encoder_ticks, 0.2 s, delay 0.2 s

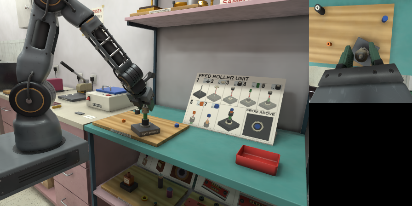R joints 34 8 133 76 29 67, 446 -150 996, 64 14 -75, 22 -98 1, 43. Torso joints 508. Base. Camera -189 -694 1208, 77 60 -23, 62 -78 2
2432,2138,3563,2913,2381,2816,43,508,0,0,2048

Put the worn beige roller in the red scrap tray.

2433,2138,3564,2916,2382,2813,0,508,0,0,2048
